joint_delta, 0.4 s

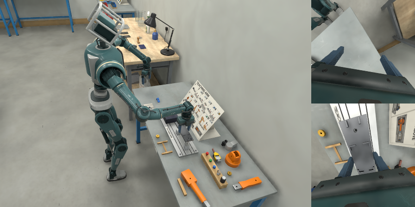R joints 41 50 -36 70 58 -90 94, 501 -446 893, 1 -1 -100, 100 3 1, 58. L joints 69 58 -98 103 72 -67 3, 414 288 864, 0 0 -100, 71 70 0, 110. Torso joints 485. Base. Camera -34 -1388 1956, 25 74 -62, 96 -28 5

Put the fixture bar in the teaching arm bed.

R499495498490499501496490 B500500500
